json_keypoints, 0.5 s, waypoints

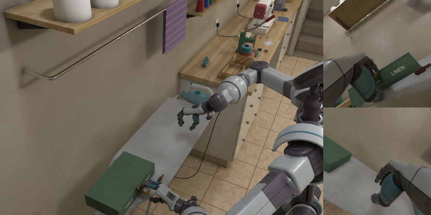R 619 -75 1080, 17 0 -98, 98 3 17, 40, tips 21 28 153, 30 88 155, 6 88 155. L 626 339 928, 85 2 -53, -53 -1 -85, 67, tips 21 -15 153, 30 -102 155, 6 -102 154. Base. Camera 92 1224 2210, 38 -71 -59, -88 -48 2
{"right": {"points": [598.1, -74.5, 1197.7, 589.6, -75.6, 1074.3, 648.5, -73.6, 1084.8], "thumb": [21.0, 27.6, 153.2], "index": [29.9, 88.0, 154.5], "middle": [5.6, 87.9, 154.6]}, "left": {"points": [524.6, 336.6, 992.0, 603.1, 338.4, 891.4, 649.2, 339.4, 964.7], "thumb": [21.2, -14.7, 153.1], "index": [30.0, -101.6, 154.6], "middle": [5.8, -101.8, 154.5]}, "base": [0.0, 0.0, 0.000]}

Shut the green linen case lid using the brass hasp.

{"right": {"points": [598.3, -74.3, 1197.7, 589.7, -75.4, 1074.3, 648.9, -73.4, 1084.8], "thumb": [21.1, 27.4, 153.2], "middle": [5.7, 88.0, 154.6]}, "left": {"points": [532.0, 337.3, 980.6, 606.0, 339.1, 876.7, 655.3, 340.2, 948.0], "thumb": [21.3, -14.4, 153.1], "index": [29.9, -101.6, 154.5], "middle": [5.8, -100.3, 154.5]}, "base": [0.0, -0.1, 0.000]}
